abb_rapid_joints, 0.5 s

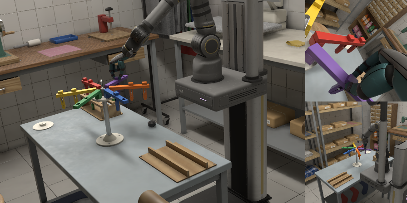R joints 12 0 -1 129 -58 30 93, 432 -149 250, 8 -3 -100, 54 -84 7, 3, tips 13 30 104, 13 54 104, 5 38 53. Torso joints 581. Base. Camera 1199 1418 775, -48 -81 -35, -84 54 -9
MoveAbsJ [11.7,0.5,-0.5,129.4,-58.4,30.4,92.6], vmax, fine, tool0;
g_MoveTo 3.2;
Set_thumb [13.0,30.0,103.8];
Set_index [12.7,54.2,104.4];
Set_middle [5.3,37.6,53.1];
Set_torso [580.6];
Set_base [0.0,0.0,0.0];

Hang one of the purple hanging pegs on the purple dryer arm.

MoveAbsJ [11.8,-2.0,-0.8,128.0,-53.0,32.3,85.9], vmax, fine, tool0;
g_MoveTo 7.5;
Set_thumb [13.5,26.9,104.1];
Set_index [13.0,57.4,104.8];
Set_base [0.2,-0.2,0.0];
